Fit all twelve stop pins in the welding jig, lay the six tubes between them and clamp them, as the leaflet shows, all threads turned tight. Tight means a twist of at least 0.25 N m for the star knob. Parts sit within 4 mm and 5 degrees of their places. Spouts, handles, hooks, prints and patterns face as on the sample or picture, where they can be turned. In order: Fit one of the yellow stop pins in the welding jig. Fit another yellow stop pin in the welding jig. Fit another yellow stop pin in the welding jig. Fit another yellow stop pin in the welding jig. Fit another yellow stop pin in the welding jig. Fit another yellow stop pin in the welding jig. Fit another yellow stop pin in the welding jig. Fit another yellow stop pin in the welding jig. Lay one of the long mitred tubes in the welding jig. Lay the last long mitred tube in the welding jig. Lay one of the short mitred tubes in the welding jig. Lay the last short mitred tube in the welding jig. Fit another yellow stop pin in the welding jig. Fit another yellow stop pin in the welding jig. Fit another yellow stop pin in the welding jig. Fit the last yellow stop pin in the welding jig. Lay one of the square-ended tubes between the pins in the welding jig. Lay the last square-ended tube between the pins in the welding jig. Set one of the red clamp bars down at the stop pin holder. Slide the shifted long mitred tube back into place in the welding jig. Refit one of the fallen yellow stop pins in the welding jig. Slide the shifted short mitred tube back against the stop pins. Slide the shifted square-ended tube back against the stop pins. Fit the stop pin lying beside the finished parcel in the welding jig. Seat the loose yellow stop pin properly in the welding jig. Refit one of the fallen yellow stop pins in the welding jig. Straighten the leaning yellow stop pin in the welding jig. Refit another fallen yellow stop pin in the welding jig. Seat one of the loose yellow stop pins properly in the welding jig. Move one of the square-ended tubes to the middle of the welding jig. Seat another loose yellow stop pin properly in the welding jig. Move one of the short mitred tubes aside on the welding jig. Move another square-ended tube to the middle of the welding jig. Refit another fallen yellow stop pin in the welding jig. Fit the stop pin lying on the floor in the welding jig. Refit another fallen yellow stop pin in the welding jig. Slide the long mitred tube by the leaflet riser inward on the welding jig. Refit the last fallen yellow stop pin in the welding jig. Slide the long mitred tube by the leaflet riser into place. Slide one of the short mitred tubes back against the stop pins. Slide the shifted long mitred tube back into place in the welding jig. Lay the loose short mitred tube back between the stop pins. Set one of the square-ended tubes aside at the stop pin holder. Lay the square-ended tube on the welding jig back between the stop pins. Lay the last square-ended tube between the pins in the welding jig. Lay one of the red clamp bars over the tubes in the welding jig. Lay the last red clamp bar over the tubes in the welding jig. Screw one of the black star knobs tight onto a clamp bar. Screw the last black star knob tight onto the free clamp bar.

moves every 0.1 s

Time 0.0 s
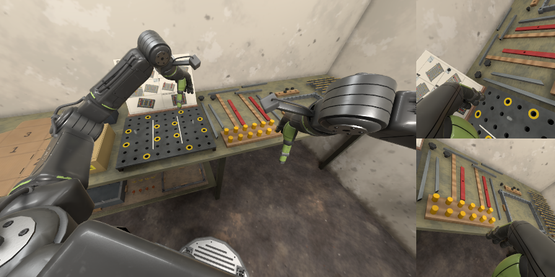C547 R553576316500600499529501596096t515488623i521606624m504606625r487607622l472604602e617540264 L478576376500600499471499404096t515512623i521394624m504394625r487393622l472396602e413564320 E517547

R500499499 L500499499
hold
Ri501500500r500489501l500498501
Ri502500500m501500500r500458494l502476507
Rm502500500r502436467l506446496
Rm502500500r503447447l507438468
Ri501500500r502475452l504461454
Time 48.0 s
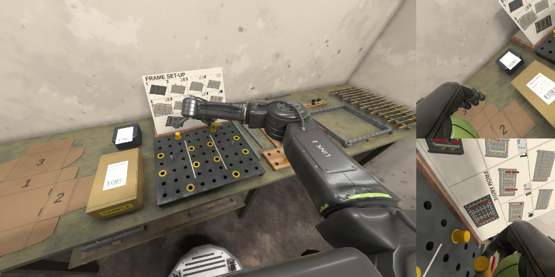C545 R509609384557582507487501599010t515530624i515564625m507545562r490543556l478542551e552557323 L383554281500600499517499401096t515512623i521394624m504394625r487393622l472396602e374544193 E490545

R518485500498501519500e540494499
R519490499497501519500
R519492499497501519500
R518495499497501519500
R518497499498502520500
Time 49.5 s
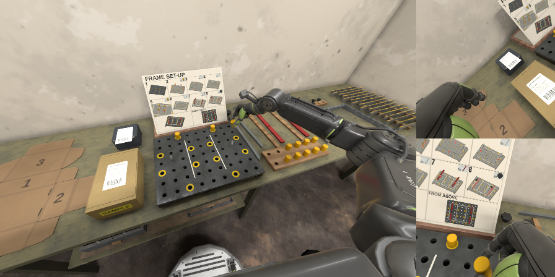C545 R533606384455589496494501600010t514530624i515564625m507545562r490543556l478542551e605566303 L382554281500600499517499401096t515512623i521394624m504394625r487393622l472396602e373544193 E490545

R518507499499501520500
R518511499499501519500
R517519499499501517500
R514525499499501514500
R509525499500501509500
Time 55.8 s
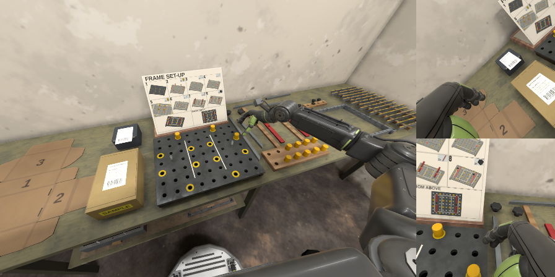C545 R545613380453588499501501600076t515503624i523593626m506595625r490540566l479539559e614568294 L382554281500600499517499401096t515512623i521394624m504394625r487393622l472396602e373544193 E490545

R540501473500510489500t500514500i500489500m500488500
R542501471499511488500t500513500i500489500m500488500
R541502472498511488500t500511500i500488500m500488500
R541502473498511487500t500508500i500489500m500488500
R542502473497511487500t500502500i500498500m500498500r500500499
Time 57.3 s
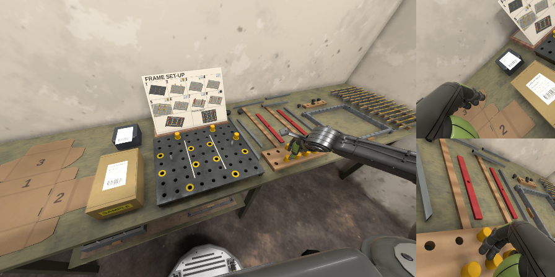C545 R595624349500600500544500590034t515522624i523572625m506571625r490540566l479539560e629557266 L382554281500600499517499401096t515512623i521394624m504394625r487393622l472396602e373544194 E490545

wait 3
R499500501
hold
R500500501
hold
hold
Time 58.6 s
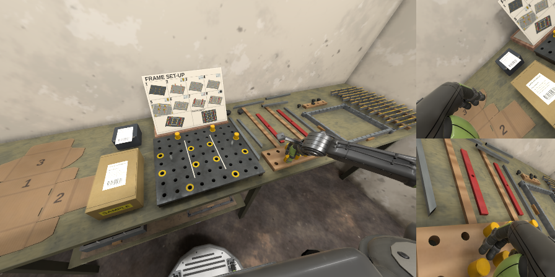C545 R595631349500600499544501590035t515522624i523572625m506571625r490540566l479539560e629559268 L382554281500600499517499401096t515512623i521394624m504394625r487393622l472396602e373544193 E490545

hold
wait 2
Rt500512500i500490500m500488500
Ri500489500
Ri500489500
Rt500499500i500496500m500499500
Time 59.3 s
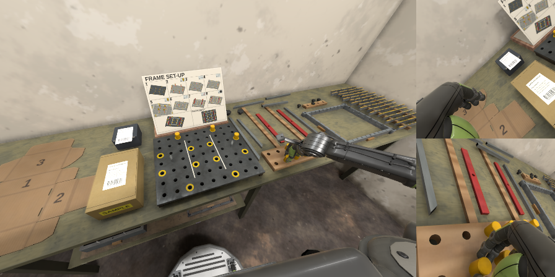C545 R595631349500600499544501590019t515529625i524563626m507563626r490540566l479539560e629559268 L382554281500600499517499401096t515512623i521394624m504394625r487393622l472396602e373544194 E490545

Rt500506498i500499499m500496498l500500499
Rt501514496i499497499m499494497r500500497l500500497
Rl501500497
Ri499496499r500500497
R500495500t501513496i499494498m500493497r500500497l501501498
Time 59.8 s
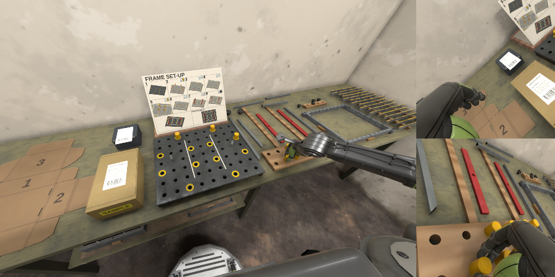C545 R595631349500600499544501590018t515530624i523564626m506563626r490540563l479539557e629559268 L382554281500600499517499401096t515512623i521394624m504394625r487393622l472396602e373544194 E490545

R500488500l501500498
R500477500m500492497r500500497l500500498
R500466500t500513496r500500497l500500498
R497459500500499500500t500514496i499493498l500500498
R493458500500498500500t500516495m500491497r500501497l500501498
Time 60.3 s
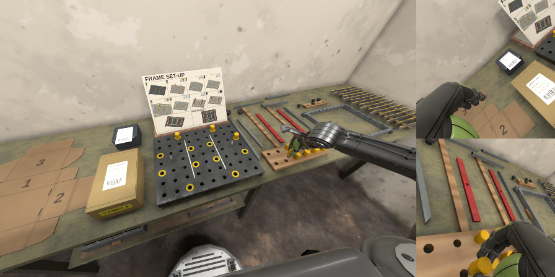C545 R594618349500600499544501590018t516530624i523563625m506562625r490540559l479540554e629557266 L382554281500600499517499401096t515512623i521394624m504394625r487393622l472396602e373544193 E490545

R483462500500496500500t501517495i499492498l500501498
R471468501500493500500
R458478502500490500500m500491496r500501499l500501499e494502522
R451489502500488500500l500501499
R447495502500486500500
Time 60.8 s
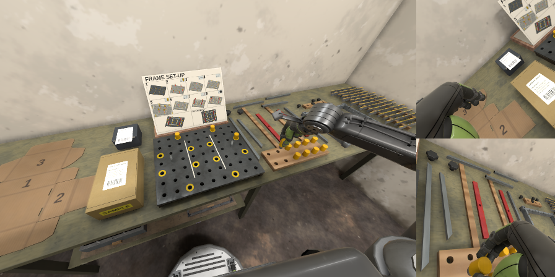C545 R577604350500600500530500595017t515530624i524563625m506562626r490542557l478541551e627557274 L382554281500600499517499401096t515512623i521394624m504394625r487393622l472396602e373544193 E490545

R445499501500486500500r499501499
R446499501500486500500
R446499501500486501500
R447499501500487501500
R447499501500487500500e474506533
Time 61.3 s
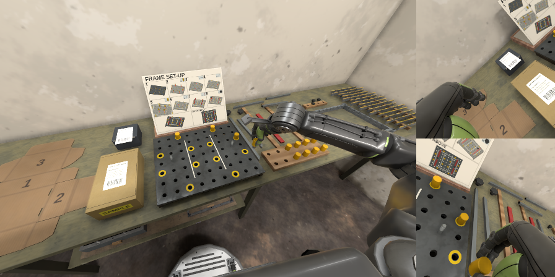C545 R548604350500600499505501600017t515530624i524563625m506562626r490542556l478542551e616563292 L382554281500600499517499401096t515512623i521394624m504394625r487393622l472396602e373544193 E490545

R446499501500486500500e470504533
R446499501500486500500e469503531
R447499500500486501500
R447499500501486501500
R447498501501487501500
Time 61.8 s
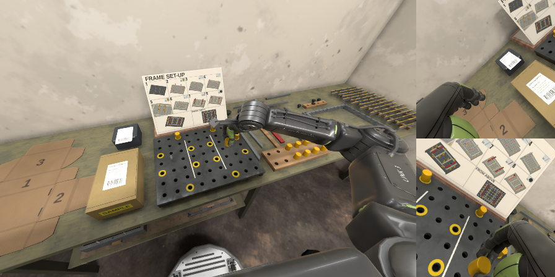C545 R519604351500600499479501598017t515531624i524563626m506561625r490542556l478542551e599565308 L382554281500600499517499401096t515512623i521394624m504394625r487393622l472396602e373544193 E490545

R447498501500487500500
R447498500500486500500
R447499500500486501500e461500517
R447499500500486501500e459498515
R448498501501487501500e457498513
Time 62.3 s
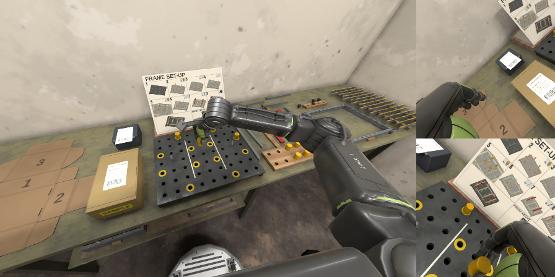C545 R490604352500600499455501589017t515531624i524563626m506561625r490542556l478542551e577566319 L382554281500600499517499401096t515512623i521394624m504394625r487393622l472396602e374544193 E490545

R447498500501487501500
R447499500500486501500i498491497r500501500
R447498500500486500500
R448498501501486500500
R450501501501487501500
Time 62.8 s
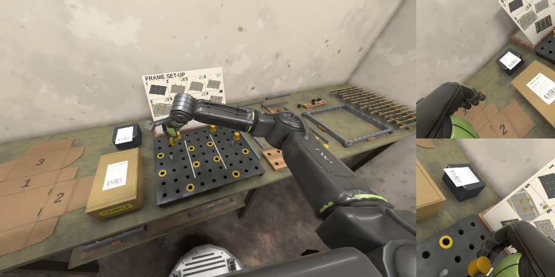C545 R461604353501600499434502575017t515531624i523563625m506561625r490543556l478542551e553565322 L383554281500600499517499401096t515512623i521394624m504394625r487393622l472396602e374544193 E490545

R453507501501488501500e458500496
R463517500500490501500e466505494
R477526500500494501500e477512494
R490529500500497501500e489515495
R498524500
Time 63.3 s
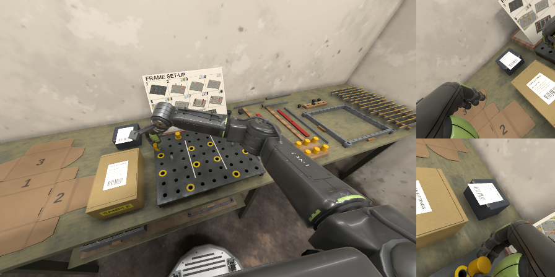C545 R445613353501600499424501565017t515531624i523563625m506561625r490543556l478542551e538569320 L383554281500600499517499401096t515512623i521394624m504394625r487393622l472396602e374544194 E490545

R501514500
R502507499
hold
hold
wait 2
R502498499
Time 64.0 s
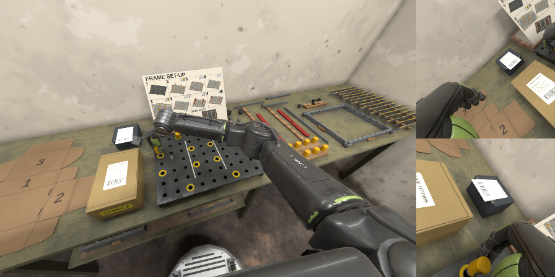C545 R444619353500600499423501564017t515531624i523563625m506561625r490543556l478542551e538572319 L383554281500600499517499401096t515512623i521394624m504394625r487393622l472396602e374544193 E490545

R503497498
Rt501516495m500493498
hold
hold
R502502500
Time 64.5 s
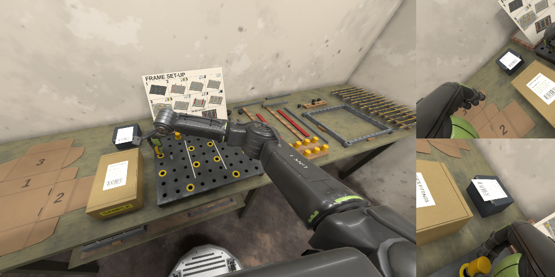C545 R444619353500600499423501564017t515531624i523563625m506561626r490543556l478542551e538572319 L383554281500600499517499401096t515512623i521394624m504394625r487393622l472396602e374544193 E490545

R502505501
R502507501
R501506500
R501507499
R501508499
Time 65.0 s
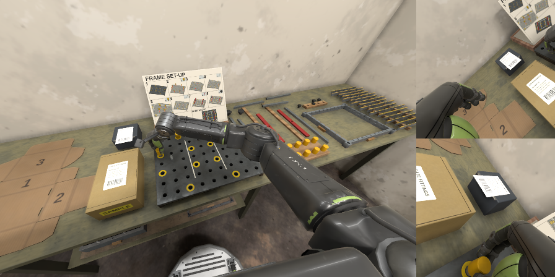C545 R445623353500600499423501564017t515531624i523563625m506561626r490543556l478542551e538574319 L383554281500600499517499401096t515512623i521394624m504394625r487393622l472396602e374544193 E490545

R501508499
R501508499
hold
hold
hold
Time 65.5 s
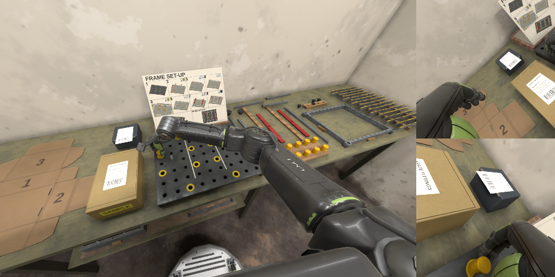C545 R445626353500600499423501564017t515531624i523563625m506561626r490543556l478542551e538576318 L383554281500600499517499401096t515512623i521394624m504394625r487393622l472396602e374544193 E490545

R502499499t500512497i499493498m500495498
Rt500504499i500497499m500498499
Rt500499500i500501500m500501500
Rt500497500i500504500m500503500
Rt500495500i499505500m500505500
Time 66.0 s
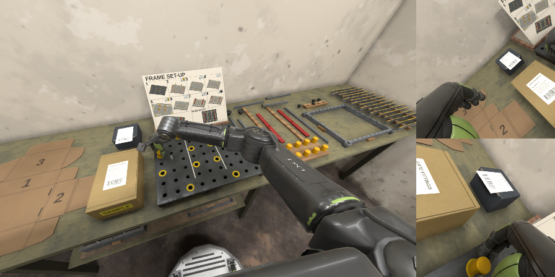C545 R445626353500600499423500564020t515529625i524565626m506562626r490543556l478542551e538576318 L383554281500600499517499401096t515512623i521394624m504394625r487393622l472396602e374544193 E490545

Rt500491500i500509500m500512500r500498503l500498504
Rt500494500i500505500m500509500r500499503l500499503
Rt500497500m500505500r500498507l501498506
Rr500500504
Rr500500504l500500503
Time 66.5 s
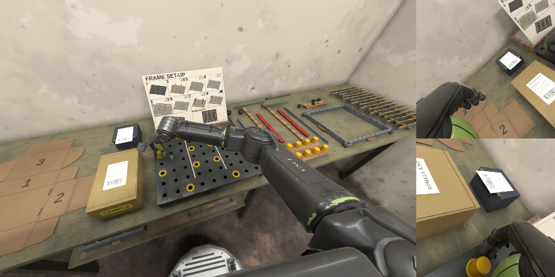C545 R445627353500600499423501564036t515521625i524572625m506573626r490541562l479539557e538576318 L383554281500600499517499401096t515512623i521394624m504394625r487393622l472396602e374544193 E490545

R501497500r500500502l500500502
R501490500r500500502
R502481499
R506469499500501500500r500500501l501500501
R514462500500502500500r500499501
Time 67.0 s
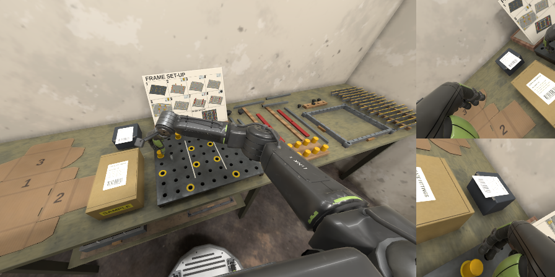C545 R446619353500600499424501565036t515522625i524572625m506572626r490541565l478539559e539572319 L383554281500600499517499401096t515512623i521394624m504394625r487393622l472396602e374544193 E490545

R532471502500504500500e527484508
R549486504500505500500r500499501
R557496505500506500500
R558498505500506500500
R557499504500507500500
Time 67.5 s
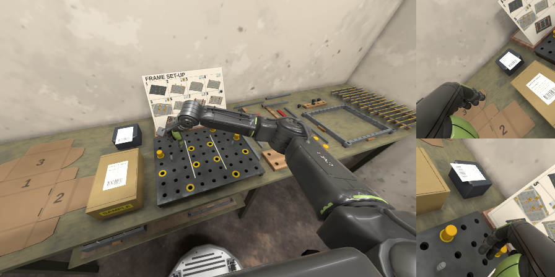C545 R469611356499600500430500571036t515522625i524572625m506572626r490540566l479539559e561570321 L383554281500600499517499401096t515512623i521394624m504394625r487393622l472396602e374544193 E490545

R557499504500507499500e548498492
R557499504499506499500e548496489
R557499504499506500500e546497486
R558499505500507500500e547498482
R558499505500507500500e543497480
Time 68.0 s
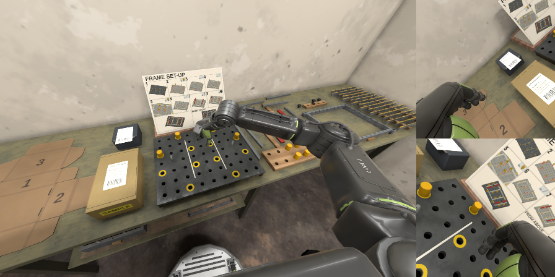C545 R499611358499600500440500580036t515522625i524572625m506572626r490540566l479539559e587569314 L383554281500600499517499401096t515512623i521394624m504394625r487393622l472396602e374544193 E490545

R557499504500506500500e540496478
R557500504500506500500e538494476
R557499504500507500500
R558499505499507499500
R558500504499506500500
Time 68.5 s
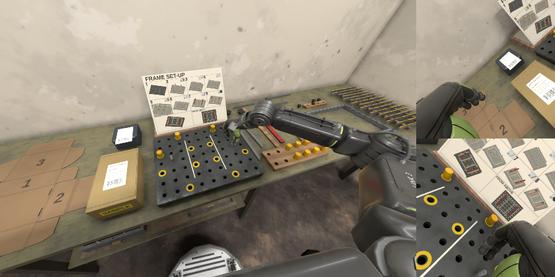C545 R529611361500600499450500587036t515522625i524572625m506572626r490540566l479539559e608566300 L382554281501600499517499401096t515512623i521394624m504394625r487393622l472396602e373544193 E490545

R557499505500506500500
R557499505500507500500
R557499505500507500500
R558499505500506500500
R557500504500506499500
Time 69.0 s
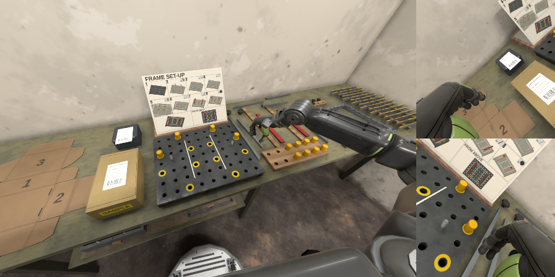C545 R557611363499600500460500591036t515522625i524572625m506572626r490540566l479539559e621562285 L382554281500600499517499401096t515512623i521394624m504394625r487393622l472396602e373544193 E490545

R556499505500507499500
R556499505500507500500
R556500505500507500500
R555501504500506500500
R549506504500505500500
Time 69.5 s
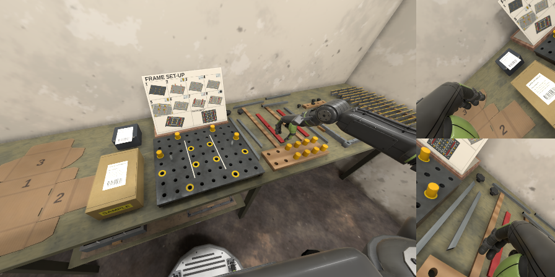C545 R590612366499600499472500596036t515522625i524572625m506572626r490540566l479539559e627559274 L382554281500600499517499401096t515512623i521394624m504394625r487393622l472396602e373544193 E490545

R542514504500505500500
R528522503500504499500
R517527501
R507527500
R502525500
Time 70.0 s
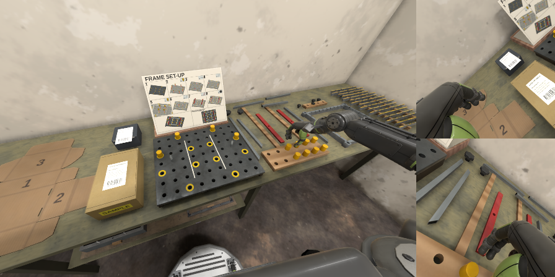C545 R604623367500600499477501597036t515522625i524572625m506572626r490540566l479539559e627560272 L382554281500600499517499401096t515512623i521394624m504394625r487393622l472396602e373544193 E490545

R499522500
R499517500e498502505
R500509500e499499503
R500502500
hold
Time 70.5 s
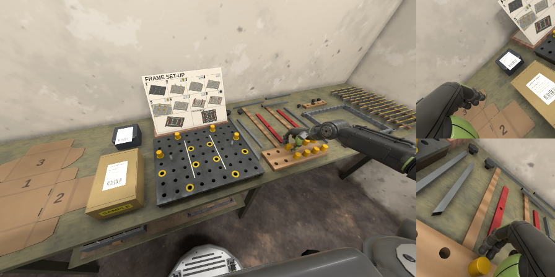C545 R604631367500600500477500597036t515522625i524572625m506572626r490540566l479539559e626561274 L382554281500600499517499401096t515512623i521394624m504394625r487393622l472396602e373544193 E490545

hold
hold
hold
R498499500
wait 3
Rt500513500i500488500m500487500
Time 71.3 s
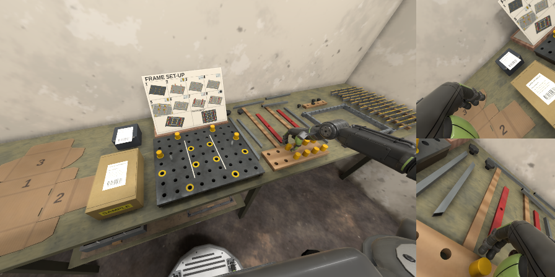C545 R603631367500600499477501597036t515522625i524572625m506572626r490540566l479539559e626561274 L382554281500600499517499401096t515512623i521394624m504394625r487393622l472396602e373544193 E490545

hold
Rt500503499i500498499m500498499
Rt501507498i499498499m500498498r500500499l500500499
Rt501513496i499496498m500495497r500500497l500500497
Rt502517495i499492498m500492497
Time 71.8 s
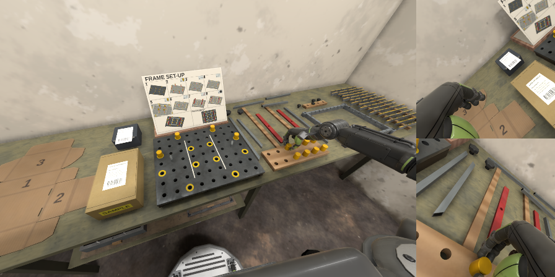C545 R603631367500600499477501597019t515530624i523564625m506564625r490540565l479539558e626561274 L382554281500600499517499401096t515512623i521394624m504394625r487393622l472396602e373544193 E490545

R500495500i499492498r500500497
R500488500t501516495i499492498m499492497r500500497l501501498
R500476500l501501498
R500466499r500500497l501501498
R496459498r500500497l500500498
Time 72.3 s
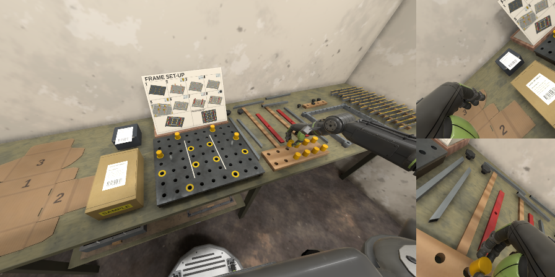C545 R603624367500600500477500597017t515531624i524564625m506564625r490540561l479540555e627559272 L382554281500600499517499401096t515512623i521394624m504394625r487393622l472396602e373544193 E490545

R490458497500499500500
R479463495500497500500r500501497l500500498
R465473492500495500500
R455485489500494500500
R449494487500493500500r500501499l500501499
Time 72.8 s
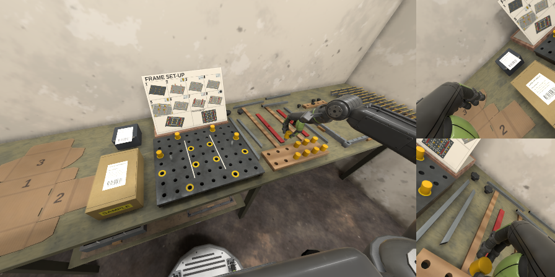C545 R590607364500600500471500596017t515531624i524563625m506564625r490541557l479540552e627557272 L382554281500600499517499401096t515512623i521394624m504394625r487393622l472396602e373544193 E490545

R448498487500493501500
R447499486500493501500
R447499486500493500500r499502499l500501499
R447499486500492500500e490504520
R447499486499492500500e488503523
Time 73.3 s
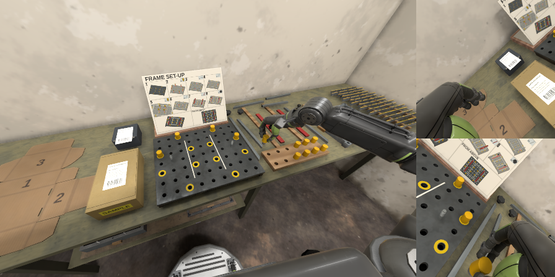C545 R561607357500600500458500591017t515531624i524563625m506564625r490543556l478542551e624560280 L382554281500600499517499401096t515512623i521394624m504394625r487393622l472396602e373544193 E490545

R447498487500493501500
R448499487500493501500
R448499486500492500500
R447499486500492500500
R447499486500493500500
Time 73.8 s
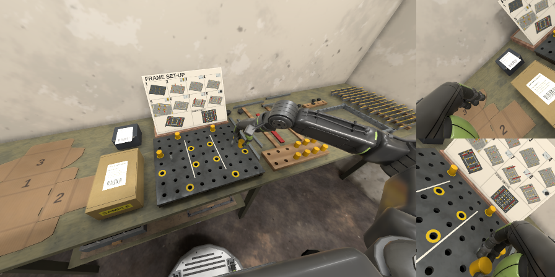C545 R536606351500600500447500585017t515531624i524563625m506564625r490543556l478542551e614564294 L382554281500600499517499401096t515512623i521394624m504394625r487393622l472396602e373544193 E490545

R447499486500493500500e469505531
R448498486500493500500
R449498486500493501500
R448499486500492501500
R448499486500492500500
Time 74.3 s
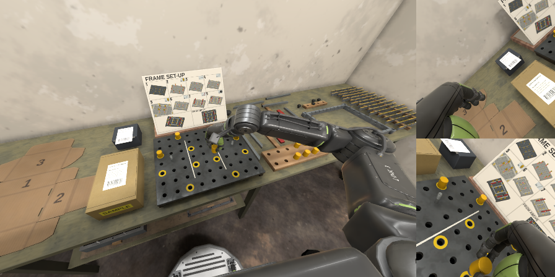C545 R505607343500600499435500576017t515531624i524563625m506564625r490543556l478542551e596567310 L382554281500600499517499401096t515512623i521394624m504394625r487393622l472396602e374544193 E490545

R448498486500493500500e456502523
R448499486500493501500e455500520
R449499486501493501500
R449498486501493501500
R449498485500493500500
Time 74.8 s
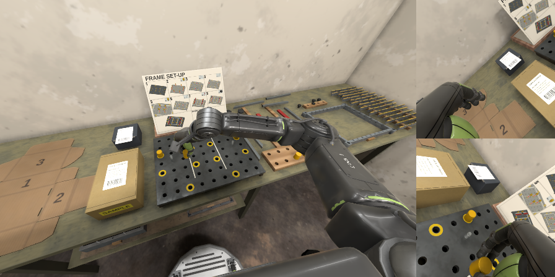C545 R476606336500600500426500567017t515531624i524563625m506564625r490543556l478542551e571568320 L383554281500600499517499401096t515512623i521394624m504394625r487393622l472396602e374544193 E490545

R450500486500493500500
R451502486500493501500
R459510488500494501500
R472522491500496500500e474510497
R486527495501497501500e486513496
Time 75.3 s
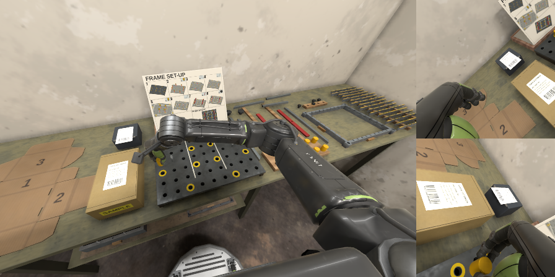C545 R453612330501600499419501558017t515531624i524563625m506564625r490543556l478542551e550571321 L383554281500600499517499401096t515512623i521394624m504394625r487393622l472396602e374544194 E490545

R496523498501499501500e496511497
R501515499t501515495i499492497
R501505499
R501500500
hold
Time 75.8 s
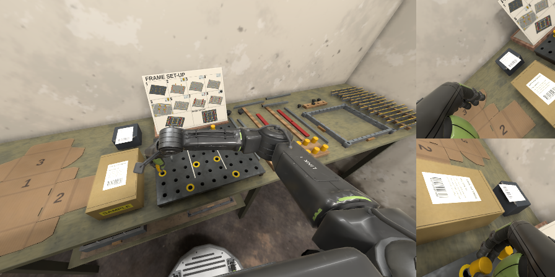C545 R451619329500600500418500557017t515531624i524563625m506564625r490543556l478542551e549575320 L383554281500600499517499401096t515512623i521394624m504394625r487393622l472396602e374544194 E490545

hold
hold
R502498499
R503498499
hold
R502498499
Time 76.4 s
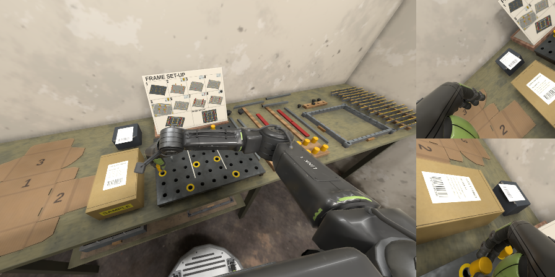C545 R452619329500600500418500557017t515531624i524563625m506564625r490543556l478542551e549575320 L383554281500600499517499401096t515512623i521394624m504394625r487393622l472396602e374544194 E490545

hold
hold
R502501499
R502505498
R502506498
R501506499
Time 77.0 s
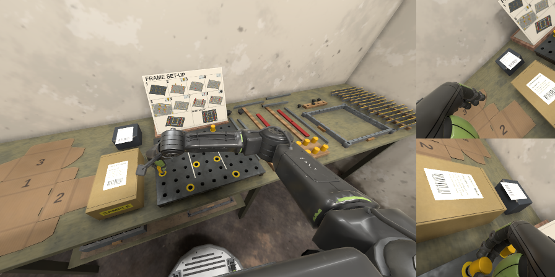C545 R452621329500600499418500557017t515531624i524563625m506564625r490543556l478542551e550576320 L383554281500600499517499401096t515512623i521394624m504394625r487393622l472396602e374544194 E490545

R501507499
R501509499
R501509499
R501507499
R501503499
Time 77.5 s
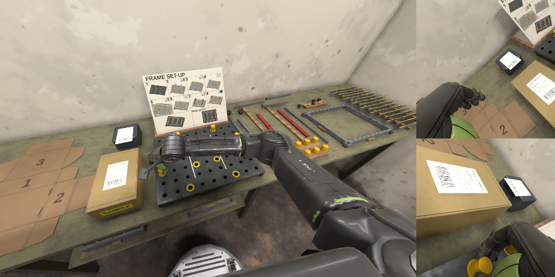C545 R452626329500600499418500557017t515531624i524563625m506564625r490543556l478542551e550579319 L383554281500600499517499401096t515512623i521394624m504394625r487393622l472396602e374544194 E490545

hold
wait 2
R501499500t501507498i499496499m500496499
Rt501500500i500499500m500499500
Rt500498500i500502500m500502500
Rt500496500i500504500m500505500
